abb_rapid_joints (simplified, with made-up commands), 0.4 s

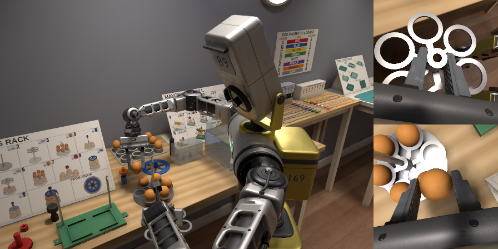R joints 84 52 -87 89 -67 79 -72, 463 -190 995, -14 45 -88, 96 28 0, 42. L joints 92 68 -111 135 -78 35 -36, 304 92 988, 3 -72 -70, -100 -3 0, 23. Torso joints 455. Base. Camera 197 770 1617, 6 -91 -41, -100 -7 0
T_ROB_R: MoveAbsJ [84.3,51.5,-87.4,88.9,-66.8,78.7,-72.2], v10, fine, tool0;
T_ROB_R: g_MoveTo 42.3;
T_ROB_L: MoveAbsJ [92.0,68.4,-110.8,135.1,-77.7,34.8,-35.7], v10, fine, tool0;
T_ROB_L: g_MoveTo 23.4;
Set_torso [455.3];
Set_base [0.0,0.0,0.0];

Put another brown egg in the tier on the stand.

T_ROB_R: MoveAbsJ [82.3,44.5,-87.8,90.5,-68.4,79.4,-77.1], v200, fine, tool0;
T_ROB_R: g_MoveTo 37.5;
T_ROB_L: MoveAbsJ [92.0,68.5,-110.7,135.1,-77.8,34.8,-35.7], v10, fine, tool0;
T_ROB_L: g_MoveTo 0.0;
